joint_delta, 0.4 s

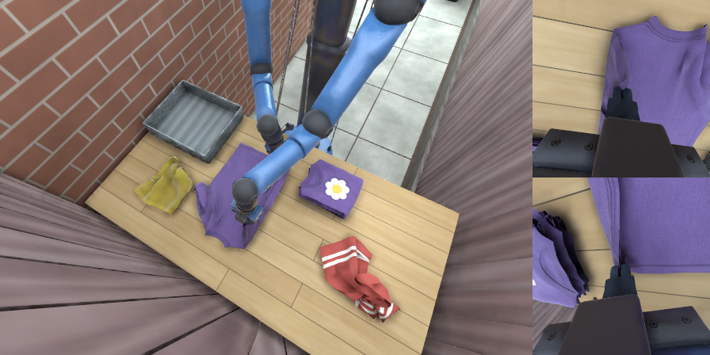R joints -36 0 104 17 -91 38, 368 72 52, 0 36 -93, 0 -93 -36, 2. L joints -14 39 59 -2 -92 14, 663 77 106, 11 0 -99, 0 -100 0, 3. Torso joints 718. Base. Camera 816 274 977, -34 -23 -91, -51 86 -3

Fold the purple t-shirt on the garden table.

R548467517555534451498 L454489505484548547499
